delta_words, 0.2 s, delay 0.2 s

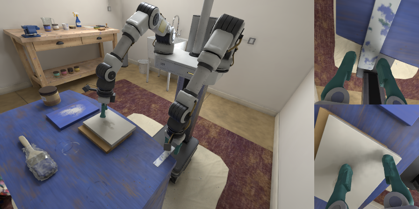R -214 442 543, -14 99 -9, -15 7 99, 50. L 106 496 396, 0 100 0, -77 0 64, 34. Camera 1357, 5 57 82, 100 -9 0

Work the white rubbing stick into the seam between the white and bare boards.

R right 0 L down 7 tipaway 0
